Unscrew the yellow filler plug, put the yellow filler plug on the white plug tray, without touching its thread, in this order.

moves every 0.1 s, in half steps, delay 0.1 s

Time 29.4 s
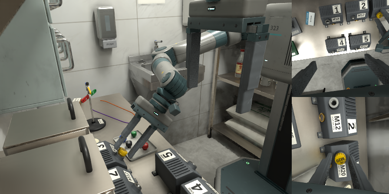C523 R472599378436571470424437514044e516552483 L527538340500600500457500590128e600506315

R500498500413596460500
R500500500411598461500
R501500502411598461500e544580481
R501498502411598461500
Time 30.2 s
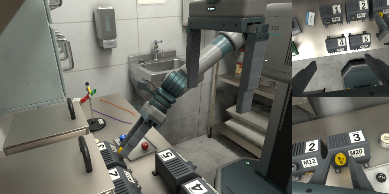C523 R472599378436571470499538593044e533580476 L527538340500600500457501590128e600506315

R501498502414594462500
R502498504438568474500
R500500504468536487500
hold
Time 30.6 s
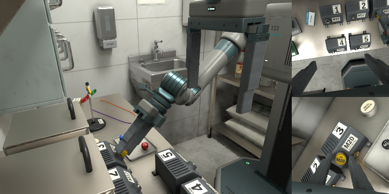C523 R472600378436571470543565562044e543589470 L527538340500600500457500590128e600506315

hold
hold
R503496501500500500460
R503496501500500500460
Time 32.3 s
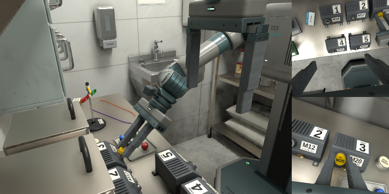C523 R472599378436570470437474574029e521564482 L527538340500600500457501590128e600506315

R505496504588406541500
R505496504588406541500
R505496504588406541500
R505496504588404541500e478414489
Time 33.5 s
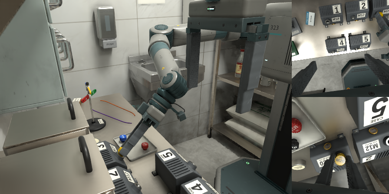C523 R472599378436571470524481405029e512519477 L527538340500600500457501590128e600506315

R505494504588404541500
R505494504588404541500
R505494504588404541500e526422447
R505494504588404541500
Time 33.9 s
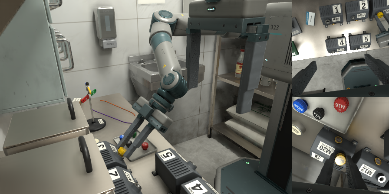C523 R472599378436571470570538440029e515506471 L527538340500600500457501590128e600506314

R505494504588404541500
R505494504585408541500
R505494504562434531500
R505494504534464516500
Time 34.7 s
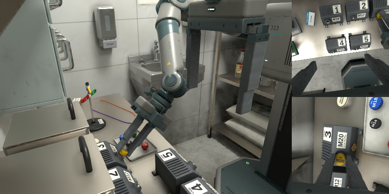C523 R472599378436571470566571525029e522493461 L527538340500600500457500590128e600506315

hold
R504496500
hold
R500500500496504500500
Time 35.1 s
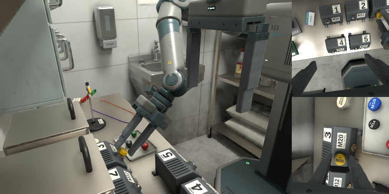C523 R473599379436571471566571525045e522493461 L527538340500600500457501590128e600506315

R502498499473530487500
R503498501443560474500
R501498502422584465500
R500500504414594462500
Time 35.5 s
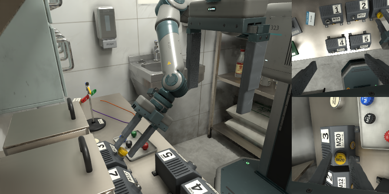C523 R473599378436571470575566495045e518499466 L528538340500600500457500590128e600506315

R499498503413596460500
R501498502410596459500
R501498502411596461500
R501498502411596461500e486580533
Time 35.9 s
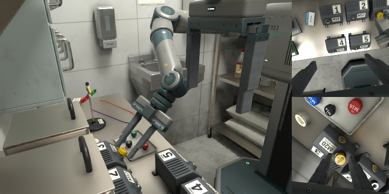C523 R473599378436571470562525426045e513513474 L527538340500600500457500590128e600506315

R501498502411596461500
R500498500411596461500
R501498502410596459500
R499498503412596459500
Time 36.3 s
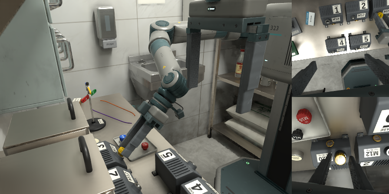C523 R473599378436571470509468406045e512527480 L527538340500600500457500590128e600506315

R499498503412596459500
R500498500413598460500e511582512
R500498500411598461500
R501498502411598461500
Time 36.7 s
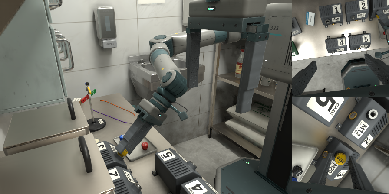C523 R473599378436571470449432447045e513541483 L527538340500600500457500590128e600506315

R501500502413596460500
R501498502413596460500
R501498502413596460500e531582495
R501498502410596459500
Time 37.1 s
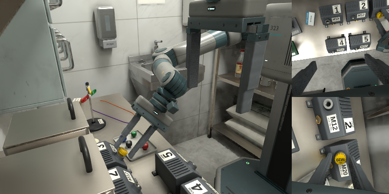C523 R472599378436571470423441523045e518556483 L527538340500600500457500590128e600506315

R501498502410596459500
R501500502413598460500e544580481
R501498502413598460500
R500498500413598460500
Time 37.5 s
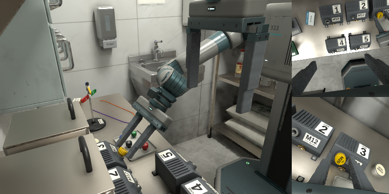C523 R473599378436571470447489584045e525570481 L527538340500600500457501590128e600506315

R501498502413596460500
R499498503413596460500e562570463
R499498503413598460500
R501498502414594462500
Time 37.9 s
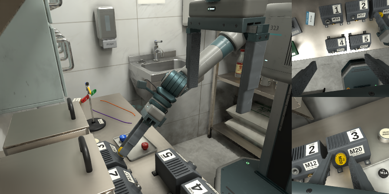C523 R472599378437571470506544590045e536583474 L527538340500600500457501590128e600506315

R501500502438568474500e550540466
R502500504468536487500
hold
hold
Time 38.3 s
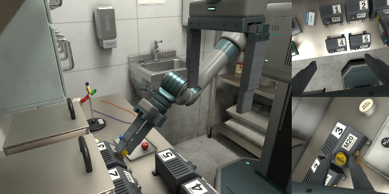C523 R472599378436571470544566561045e542588470 L527538340500600500457500590128e600506315

hold
R501496502500500500460
R501496502500500500460
R501498502500500500467
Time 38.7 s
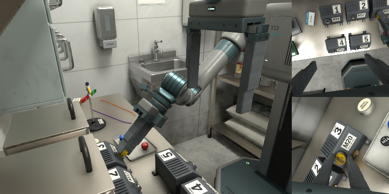C523 R472599378436571470544566561029e542588470 L527538340500600500457501590128e600506315

hold
R501496502503496501500
R501496502527470513500
R501496502555438527500
R501496502576416536500
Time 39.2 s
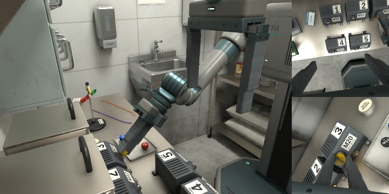C523 R472599378436571470535562571029e539586473 L527538340500600500457500590128e600506315

R501496502585406541500e431432541
R503496501588404541500
R503496501588404541500
R503496501588404541500
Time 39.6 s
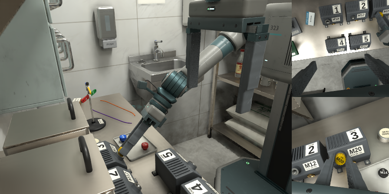C523 R472599378436571470475518595029e528574479 L527538340500600500457501590128e600506315

R504496503588404541500e450416520
R504496503588404541500
R504496503588404541500
R504496503588404541500
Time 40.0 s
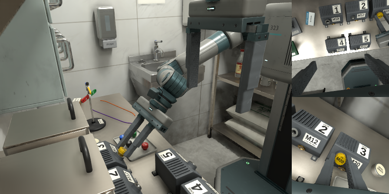C523 R472599378436571470429462559029e519560483 L527538340500600500457501590128e600506315

R504496503588404541500
R504496503586404542500e473416496
R504496503586404542500
R504496503588404541500
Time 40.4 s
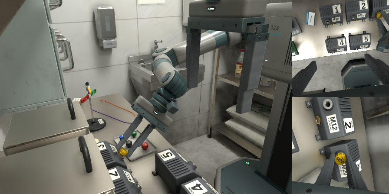C523 R472599378436571470430430485029e514545483 L527538340500600500457501590128e600506315

R504496503588404541500
R504496503586404542500
R504496503586404542500e494418480
R504496503588404541500
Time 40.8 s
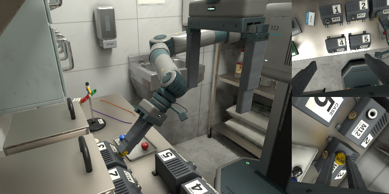C523 R473599378436571470476445420029e512530481 L527538340500600500457501590128e600506315

R504496503588404541500
R504494503588402541500
R505494504586402542500e510420468
R505494504586402542500
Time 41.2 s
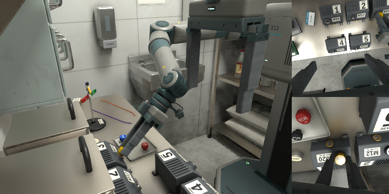C523 R473599378436571470539496408029e513516476 L527538340500600500457501590128e600506315

R505496504586404542500
R505496504588404541500
R505496504588404541500
R505496504588404541500
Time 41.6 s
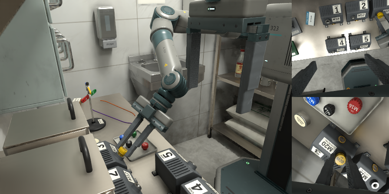C523 R473599378436570470575550456029e517502469 L527538340500600500457501590128e600506315

R505496504584408539500
R505496504561434529500
R505496504533464514500
R505496504512488505500
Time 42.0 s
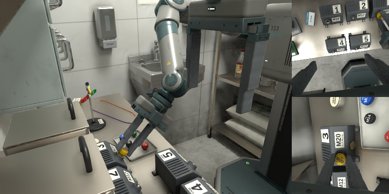C523 R473599378436570470568571521029e521493462 L527538340500600500457500590128e600506315

hold
hold
R505496504500502500515
hold
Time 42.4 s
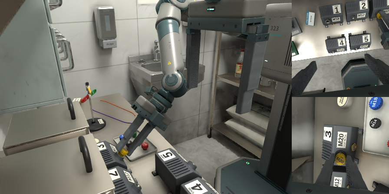C523 R473599378436570470566571525029e522493461 L527538340500600500457500590128e600506315

hold
hold
R502498499496504497500
R502500499473530487500
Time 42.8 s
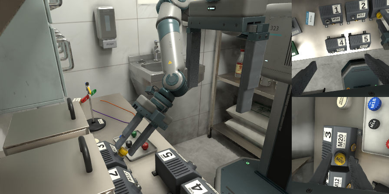C523 R473599379436571470566571524044e522493461 L527538340500600500457501590128e600506315

R501498502443560474500
R501498502422584465500
R499498503413594460500e467570549
R499498503413596460500
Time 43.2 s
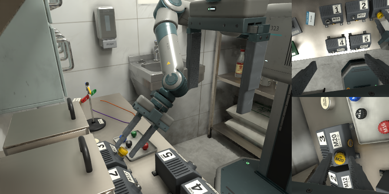C523 R473599378436571470577559476044e517502469 L527538340500600500457500590128e600506315

R501498502413596460500
R501498502413596460500
R499498503410596459500
R499498503410596459500
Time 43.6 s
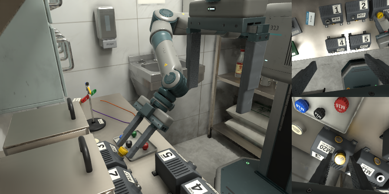C523 R473599378436571470552511415044e513515476 L527538340500600500457500590128e600506315

R501498502410596459500
R501498502413598460500
R501498502413598460500e503580514
R500498500413596460500
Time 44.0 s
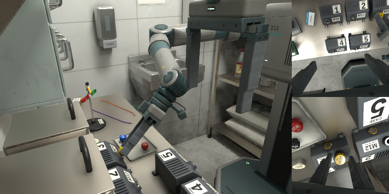C523 R473599378436571470493456411044e512530481 L527538340500600500457500590128e600506315

R500498500411596461500
R501500502411596461500
R499500503412598459500
R499498503412598459500
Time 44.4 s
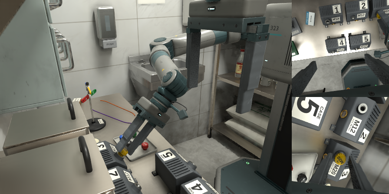C523 R473599378436571470438429465044e514545483 L527538340500600500457500590128e600506315

R500498500413596460500e526582498
R501498502413596460500
R501498502413596460500
R501498502411598461500
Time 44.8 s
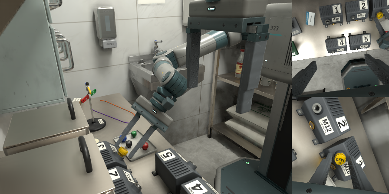C523 R473599378436571470424450542044e519559483 L527538340500600500457500590128e600506315

R501498502413598460500e544580481
R501500502413598460500
R500498500413596460500
R501500502411598461500
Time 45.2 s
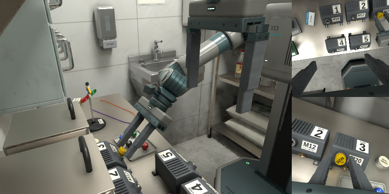C523 R473599378436571470460503592044e527573479 L527538340500600500457501590128e600506315

R499498503411598461500e562570463
R501498502413598460500
R499498503417592463500
R502500504440566473500
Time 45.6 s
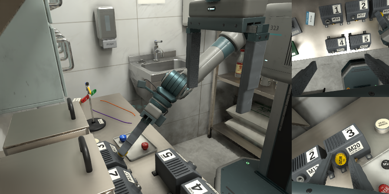C523 R472599378436571470523554581044e539585472 L527538340500600500457501590128e600506315

R502498504468536487500
R501496502
hold
hold
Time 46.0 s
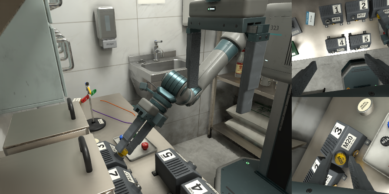C523 R473599378436571470544566561044e542589470 L527538340500600500457501590128e600506315

R501498502500500500460
R501498502500500500460
R501498502500500500464
hold
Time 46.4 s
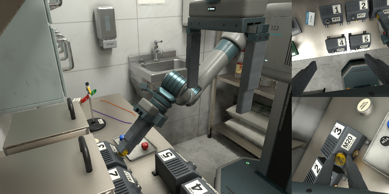C523 R473599378436571470544566561029e543589470 L527538340500600500457500590128e600506315

R501496502503496501500
R501496502525470514500e471478518
R501496502555438527500
R503496501576416536500
